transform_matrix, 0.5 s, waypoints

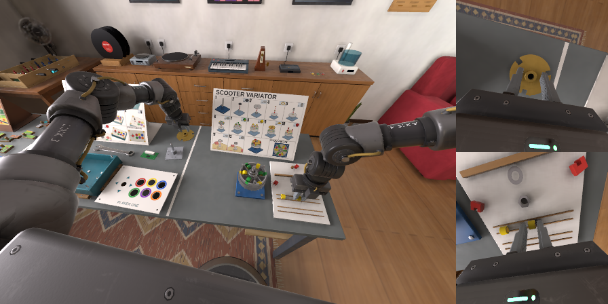R 442 -209 32, 1 -1 -100, 7 -100 1, 21. L 730 385 43, 34 3 -94, 8 -100 0, 36. Base. Camera 128 15 592, 65 13 -75, 19 -98 0
right matrix: 0.997 0.074 0.005 0.442 0.074 -0.997 -0.006 -0.209 0.005 0.006 -1.000 0.032; gripper: 0.021
left matrix: 0.936 0.083 0.341 0.730 0.079 -0.997 0.027 0.385 0.342 0.002 -0.940 0.043; gripper: 0.036
base: 0.000 0.000 0.000

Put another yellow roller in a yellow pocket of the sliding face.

right matrix: 0.997 0.072 0.000 0.441 0.072 -0.997 -0.004 -0.209 0.000 0.004 -1.000 0.030; gripper: 0.000
left matrix: 0.936 0.083 0.342 0.730 0.079 -0.997 0.026 0.385 0.343 0.002 -0.939 0.044
